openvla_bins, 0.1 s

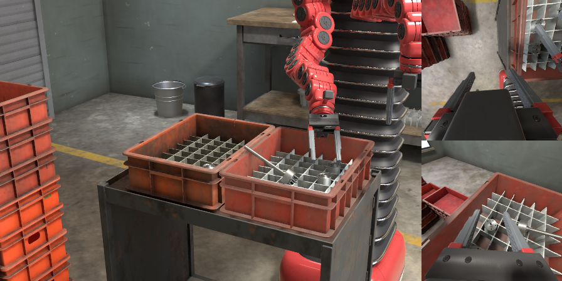R 302 47 1463, -6 80 -60, -100 -1 8, 54. L 504 -47 1431, 2 93 36, -87 -16 46, 80. Camera 1493, -2 -93 -36

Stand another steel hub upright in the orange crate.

128 138 132 128 128 128 171 128 128 128 128 128 128 255
